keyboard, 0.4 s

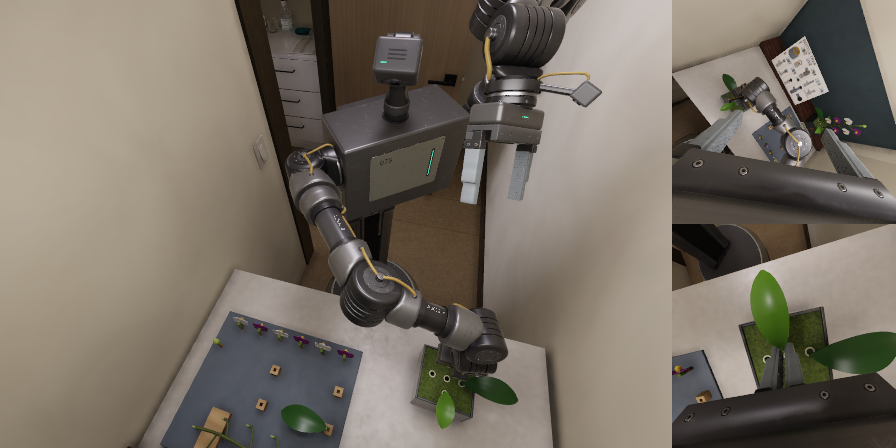R 260 922 215, 6 99 16, 95 0 -32, 5. L 213 361 319, -10 77 -63, -81 -43 -39, 110. Base. Camera 1096, -5 80 60, 100 6 0

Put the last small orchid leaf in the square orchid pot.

R> f8 x5
